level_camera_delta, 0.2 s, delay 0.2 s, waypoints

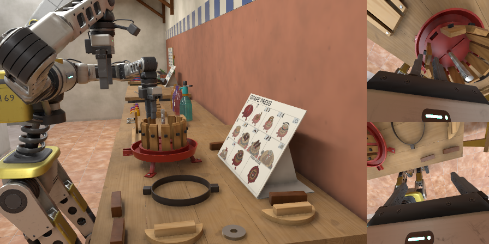R -208 73 845, 0 100 0, 14 0 -99, 110. L -141 254 1278, 0 100 0, 62 0 -79, 26. Base. Camera 445, -1 22 98, 100 3 0

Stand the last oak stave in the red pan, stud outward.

R500499500 L488467537501490500500 B500500500
